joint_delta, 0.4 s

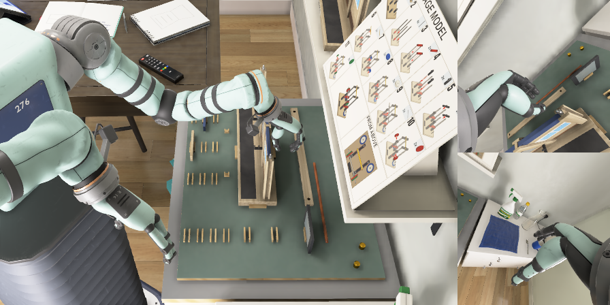R joints 120 55 -88 117 -124 91 -117, 431 -55 453, 0 0 -100, 100 0 0, 81, tips 13 -10 103, 18 89 104, 3 90 105. L joints 16 26 17 111 51 -121 68, 448 433 207, -2 -4 -100, -82 -56 4, 22, tips 13 -22 105, 18 -56 105, 4 -57 105. Torso joints 340. Base. Camera 746 -316 1106, -34 56 -76, 85 53 0

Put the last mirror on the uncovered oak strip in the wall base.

R501501500501500501501500 L563489385347363669477501t500501500i500500500m500500500 B500500500
